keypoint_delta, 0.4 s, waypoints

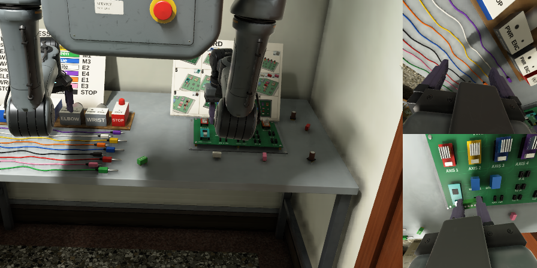R 88 613 1260, -1 100 0, 99 1 11, 29. L -442 594 1220, 0 100 0, 76 0 65, 94. Base. Camera 696, 3 47 88, 100 -5 0

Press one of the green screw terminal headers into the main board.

R523529476511499503492499493 L500500500
